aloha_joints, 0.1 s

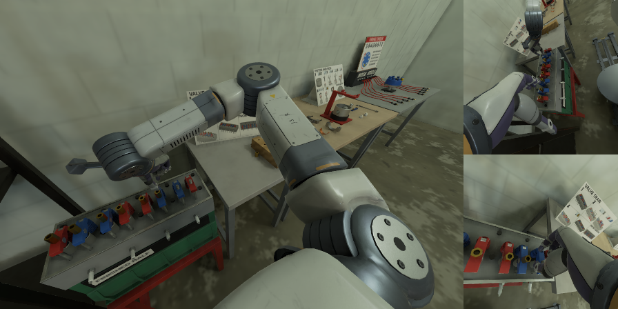R joints 109 24 -105 114 70 -94 117, 515 -75 164, 0 0 -100, 87 -49 0, 15, tips 12 26 124, 15 67 125, 7 44 67, -10 42 60, -22 40 54. L joints 65 64 -21 112 113 -102 -17, 410 285 320, 1 0 -100, -34 94 -1, 96, tips 15 12 123, 21 -106 124, 4 -106 125, -13 -107 122, -28 -104 102. Torso joints 629. Base. Head -40 40. Camera 115 -54 550, 59 -49 -64, -64 -77 0
[1.129, 1.116, -0.360, 1.958, 1.971, -1.775, -0.304, 1.00, 0.015, 0.012, 0.123, 0.021, -0.106, 0.124, 0.004, -0.106, 0.125, -0.013, -0.107, 0.122, -0.028, -0.104, 0.102, 1.900, 0.426, -1.833, 1.984, 1.219, -1.636, 2.048, 0.16, 0.012, 0.026, 0.124, 0.015, 0.067, 0.125, 0.007, 0.044, 0.067, -0.010, 0.042, 0.060, -0.022, 0.040, 0.054, 0.629, 0.000, 0.000, 0.000, -0.695, 0.701]

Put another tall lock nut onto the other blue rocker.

[1.132, 1.113, -0.363, 1.960, 1.968, -1.776, -0.301, 1.00, 0.015, 0.012, 0.123, 0.021, -0.106, 0.124, 0.004, -0.106, 0.125, -0.013, -0.107, 0.122, -0.028, -0.104, 0.102, 1.942, 0.590, -1.854, 2.072, 1.187, -1.577, 1.903, 0.18, 0.015, 0.025, 0.124, 0.015, 0.068, 0.125, 0.006, 0.044, 0.069, -0.010, 0.040, 0.064, -0.021, 0.040, 0.057, 0.629, 0.000, 0.000, 0.000, -0.695, 0.701]
